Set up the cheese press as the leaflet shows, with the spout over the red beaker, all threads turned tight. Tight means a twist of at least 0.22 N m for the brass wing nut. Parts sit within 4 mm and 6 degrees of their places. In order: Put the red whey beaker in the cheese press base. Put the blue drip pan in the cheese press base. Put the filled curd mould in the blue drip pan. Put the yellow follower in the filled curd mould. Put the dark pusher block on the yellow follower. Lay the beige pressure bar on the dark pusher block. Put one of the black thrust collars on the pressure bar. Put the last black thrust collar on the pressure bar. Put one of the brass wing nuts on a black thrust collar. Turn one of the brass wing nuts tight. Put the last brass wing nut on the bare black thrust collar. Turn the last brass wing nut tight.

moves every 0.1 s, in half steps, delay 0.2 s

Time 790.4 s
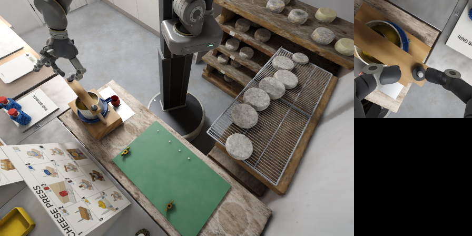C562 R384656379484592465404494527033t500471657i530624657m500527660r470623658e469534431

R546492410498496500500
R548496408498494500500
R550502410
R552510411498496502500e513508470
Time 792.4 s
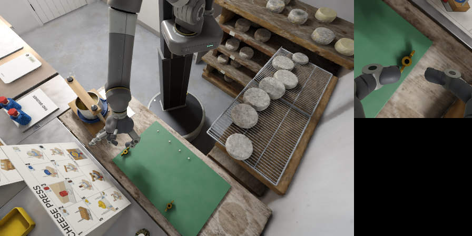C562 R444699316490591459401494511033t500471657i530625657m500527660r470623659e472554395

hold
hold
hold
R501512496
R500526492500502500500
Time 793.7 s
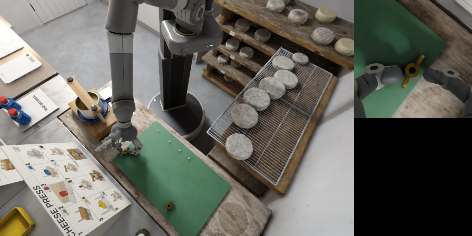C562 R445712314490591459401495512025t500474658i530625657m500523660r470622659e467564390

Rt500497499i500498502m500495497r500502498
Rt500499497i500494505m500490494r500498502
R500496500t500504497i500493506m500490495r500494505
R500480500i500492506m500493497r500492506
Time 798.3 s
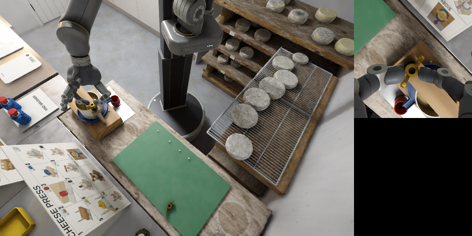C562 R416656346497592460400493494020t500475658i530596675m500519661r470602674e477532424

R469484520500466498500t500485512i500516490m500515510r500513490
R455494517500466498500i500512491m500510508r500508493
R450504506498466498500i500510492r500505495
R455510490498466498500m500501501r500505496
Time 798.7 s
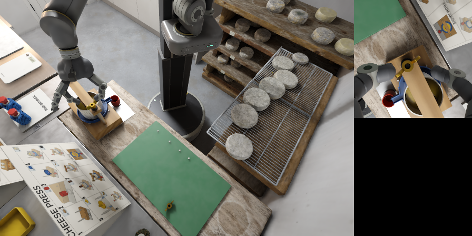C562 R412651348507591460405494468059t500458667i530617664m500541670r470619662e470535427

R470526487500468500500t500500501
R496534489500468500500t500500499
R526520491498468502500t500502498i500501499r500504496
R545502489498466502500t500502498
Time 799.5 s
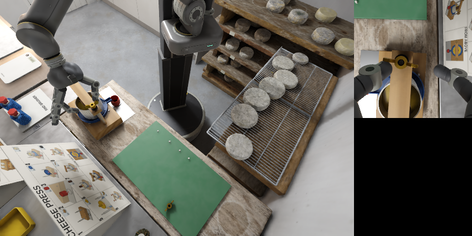C562 R414656343527591469434494425063t500456669i530624657m500542672r470623658e459545421

R485500448500466500500
R469502461498468498500r500503497
R460502485498468498500t500501500
R459502510498470500500t500502500
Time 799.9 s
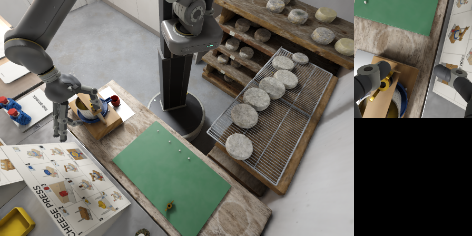C562 R415656332534591476453495412065t500454670i530624657m500542672r470622659e455554414

R466502534500480502500
R477502550
R501500553
R525500548
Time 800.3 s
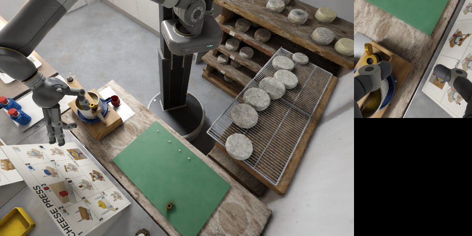C562 R408657333539590483472495404063t500456670i530625657m500542672r470622659e448563410

R543500530
R551500509t500498501
R550500484
R540500464
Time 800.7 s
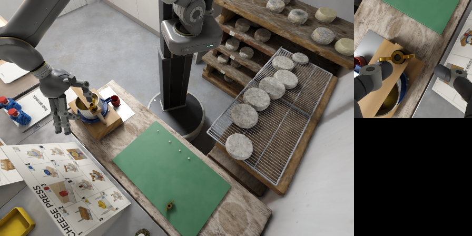C562 R411657342539591483472494404062t500457669i530625657m500542672r470622659e451556417

R521500451t500499500
R499500449
R474500458t500501499
R457502470t500503499
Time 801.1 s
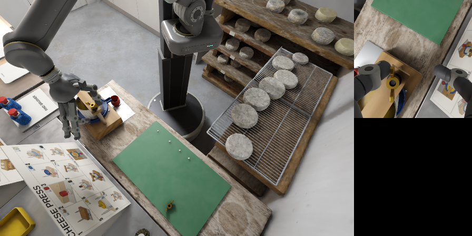C562 R420657335539591484472495404065t500454670i530625657m500542672r470622659e454556412

R448500493498500500500t500504499
R448500514t500504499
R458502536t500504499e479508522
R477504552
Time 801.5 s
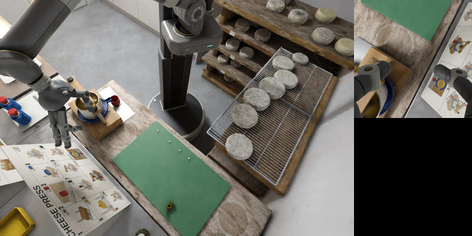C562 R411656330539590483472494404064t500455670i530625657m500542672r470622659e449564409

R502502556
R527500547t500499500
R543500528t500498500
R551498509t500497501
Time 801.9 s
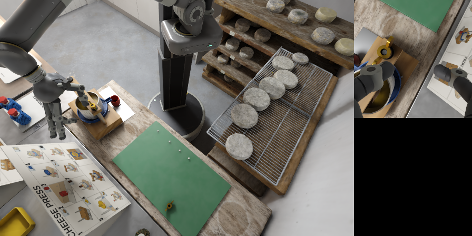C562 R408657340539590483472494404059t500460668i530625657m500542672r470622659e449558416

R548500486
R540500466
R521500451t500499500
R501500449
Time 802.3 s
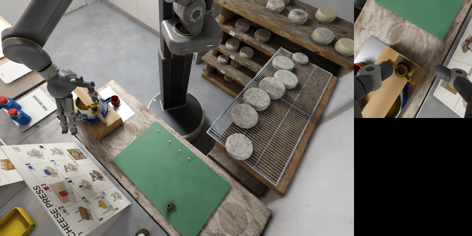C562 R417657341539590483472494404062t500457669i530625657m500542672r470622659e453553417

R494500468t500501499
Rt500502499
Rt500503499
hold
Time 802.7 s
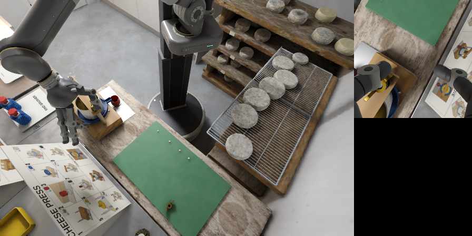C562 R419657332539590484472495404064t500455669i530625657m500542672r470622659e453557412

R497500497
R478500487t500502500
R459500481
R448502493t500503500
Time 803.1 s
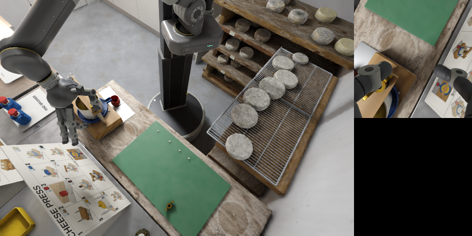C562 R418657332539590483472494404063t500456669i530625657m500542672r470622659e452558411

R448502514
R462502537
R479502551
R503502552t500499500
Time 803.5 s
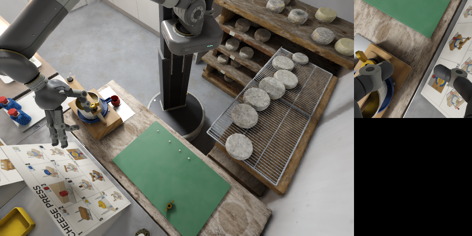C562 R409657331539590483472494404060t500459669i530625657m500542672r470622659e448564409

R525500544t500498500
R543500528
R551498509t500497500
R550500484t500496501
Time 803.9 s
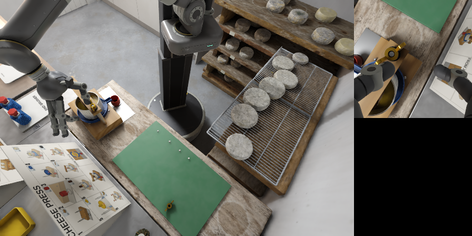C562 R409658341539590483472494404058t500461668i530625657m500542672r470622659e449558416

R540500464
R521500451
R499500449
R475500456
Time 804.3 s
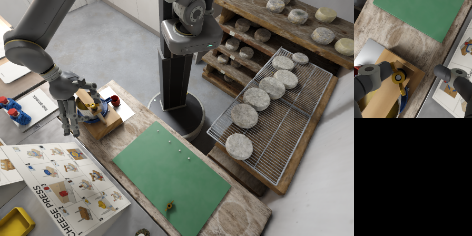C562 R419657338539590483472494404063t500456669i530625657m500542672r470622659e454554414

R457502470t500502499
R448502493t500503499
R448502515t500504499
R460502536
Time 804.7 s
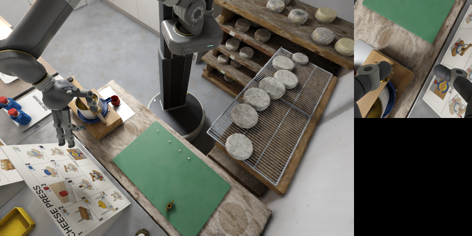C562 R415657330539590483472494404064t500455669i530625657m500542672r470622659e451561409

R479502553t500502499m500496494r500502498
R508508557t500506493m500488488e501466541
R534512552t500508490m500488490
R550512533t500506492m500490494
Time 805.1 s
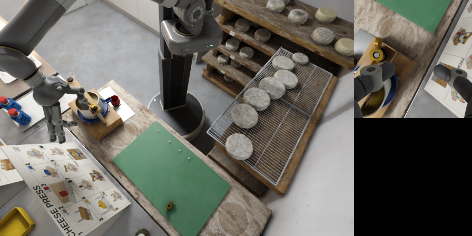C562 R407658338539590483472494404055t500461667i530625657m500539668r470622659e448560414

R552508513t500503496m500493498
R537506508t500501499m500494499
R516504510t500497504m500499500
R502502509t500492508i500498502m500498499r500502498
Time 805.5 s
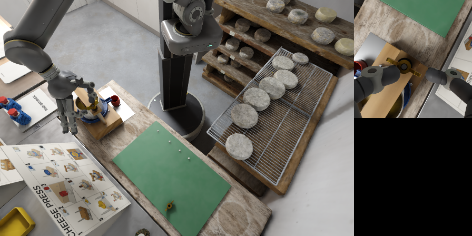C562 R416661344539590483472494404034t500469657i530625657m500526660r470621660e452553419

R498502510t500497504i500494505m500492497r500498501
R498502508t500508495i500493506m500488495r500494504
Rt500501495i500502498m500501501r500505495
Rt500507497
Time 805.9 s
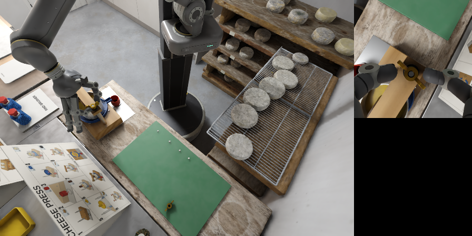C562 R417661346539590483472494404032t500465662i530621660m500521658r470618663e452552420

Rt500503499i500504497m500500501r500510491
R500500500500502500500t500506498i500496504m500495498r500504496
R500500500500516500500t500503500i500501500m500501501r500507494
R500500500500530500500t500502501r500505496
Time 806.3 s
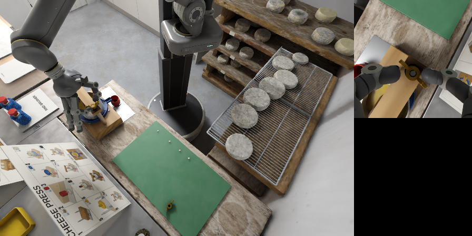C562 R417661346539590483472494404028t500471658i530624657m500522659r470618663e452552420

R500498502500536500500m500505502
R502498500500538500500r500504496
R502500498500538500500m500502500
R502500498500536500500
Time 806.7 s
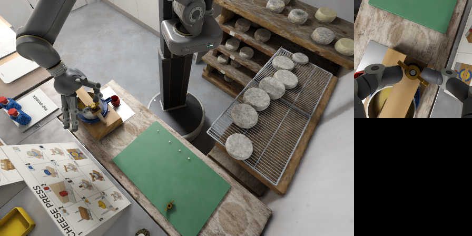C562 R417661346536590476455494411026t500474658i530623658m500523660r470622660e454549421

R500500498500528500500r500504496
R500500498500518500500r500503497
R502500498500512500500t500501500m500499499
R502500498500512502500
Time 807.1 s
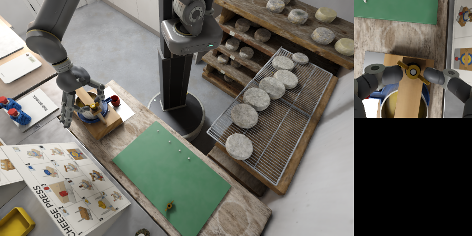C562 R417661347528590468433495426028t500474658i530623658m500525661r470621660e458545424

R502500498500512500500t500503499i500500499m500495498r500503497
R501498496500512500500t500504499i500496503m500492497r500499500
R501498496500514500500t500506498i500493506m500489495r500496503
R500500498498514502500i500493505m500491496r500494505
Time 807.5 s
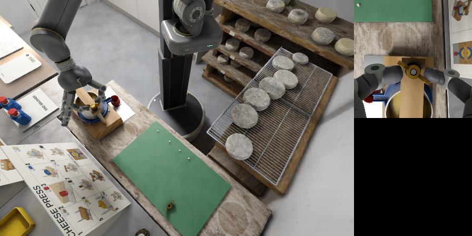C562 R417661347525591466427495432028t500474658i530623659m500526661r470620661e460543424

R500500498498514500500t500505498i500494504m500495498r500495503
R500498498500512500500t500503499i500495503m500498499r500497502
R500500500500498500500t500502499i500493504m500499500
Rr500497502
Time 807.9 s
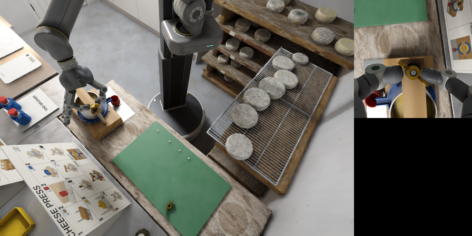C562 R417661346522590463420495441024t500474658i530611668m500522659r470610669e463541425

Rt500503499i500495503m500497499r500498501
Ri500496502r500499500
Ri500498501r500499500
R500500500500502500500m500499500r500498501
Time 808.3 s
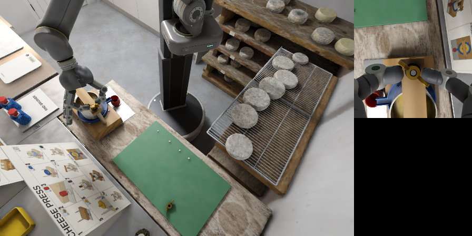C562 R417661346522590463421494439024t500475658i530605671m500522660r470608670e462541425

R498500498500516500500t500502499i500504498r500499500
R498500498500530500500i500507496r500503498
R500500498500538502500i500509494m500499500r500507496
R500500498500540500500t500502500i500509494r500508495
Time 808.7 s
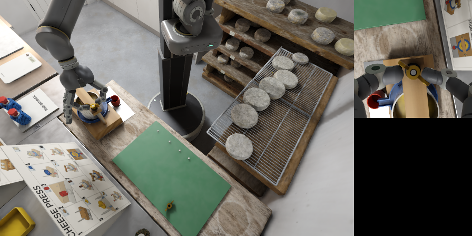C562 R417661346518590461415494448025t500474658i530607670m500523660r470607670e464540425

R498500498500540500500i500508495m500499500r500507495
R499500496500540500500i500506495m500499499r500506495
R501500496500540500500i500504497r500505496
R501500496500538500500t500502500i500504496r500504497
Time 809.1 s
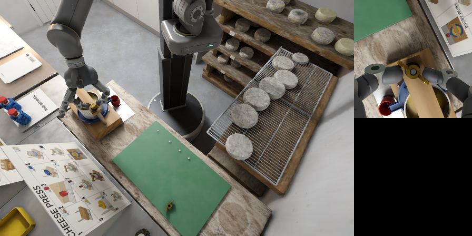C562 R416661347507590458405494471026t500474658i530617664m500524661r470615665e469537425

R499500496500530500500r500503498
R500500500500500500500i500506495r500502498
Ri500506495r500501499
Rr500501499
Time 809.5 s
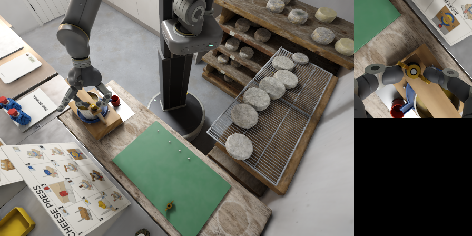C562 R417661347500590457401494488027t500475658i530618663m500525662r470621660e474534424

R500500500
hold
hold
R498500500500510500500m500497498r500499501
